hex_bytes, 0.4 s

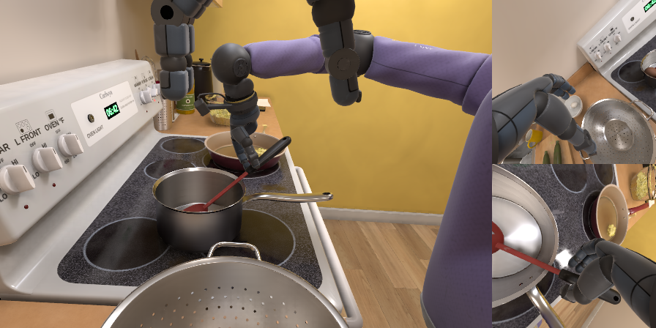R 30 249 570, 44 81 -38, -10 47 88, 35, tips 17 15 105, 26 66 106, 7 66 106. L 12 26 185, 0 100 0, 100 0 0, 83, tips 17 11 104, 26 -92 107, 7 -92 107. Camera 373, 3 41 91, 100 -7 0

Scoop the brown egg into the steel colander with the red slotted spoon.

7DC80C7F4B4192991D92C800800800800800800800800800800800800800800800000800800800800800800800800800
